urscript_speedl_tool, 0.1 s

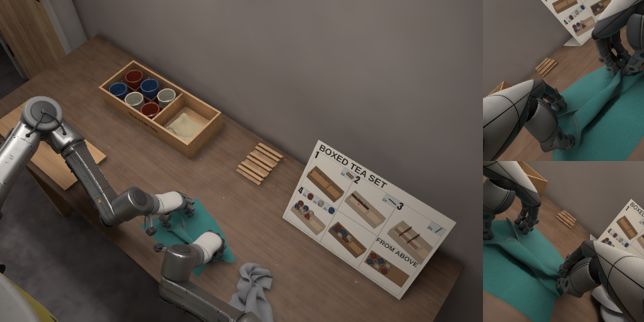R -123 1274 530, 3 100 4, 60 -5 80, 0, tips 18 45 133, 25 61 135, 6 60 135, -11 56 131. L -228 1280 649, 1 100 1, -80 1 -59, 57, tips 13 -14 134, 25 -87 135, 7 -88 135, -11 -88 132. Base. Camera 1300, -2 83 56, 100 2 0

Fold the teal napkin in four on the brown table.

speedl(in_tool([0.000, 0.000, 0.000, 0.00, 0.00, 0.00]), a=5) # right
rq_move(255) # right
set_thumb([0.000, 0.000, 0.000]) # right
set_index([0.000, 0.000, 0.000]) # right
set_middle([0.000, 0.000, 0.000]) # right
set_ring([0.000, 0.000, 0.000]) # right
speedl(in_tool([-0.002, -0.001, 0.017, 0.00, 0.00, 0.00]), a=5) # left
rq_move(115) # left
set_thumb([0.000, 0.000, 0.000]) # left
set_index([0.000, 0.000, 0.000]) # left
set_middle([0.000, 0.000, 0.000]) # left
set_ring([0.000, 0.000, 0.000]) # left
set_base([0.000, 0.000, 0.00])
